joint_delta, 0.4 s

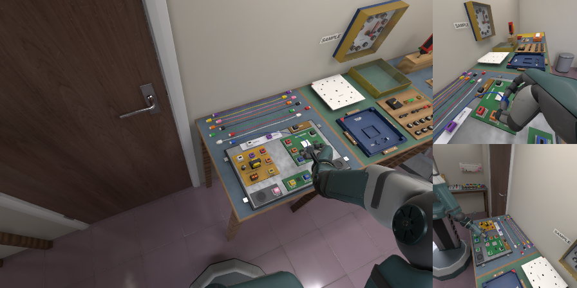R joints -57 41 114 -30 63, 366 547 79, -18 71 -68, 98 20 -5, 3, tips 18 34 106, 18 59 107, 6 45 62. Torso joints 640. Base. Head 77 58. Camera -45 240 742, 11 51 -85, 98 -22 0

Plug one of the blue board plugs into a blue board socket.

R499511481543491497t500505498i501494496m500499499 E499500
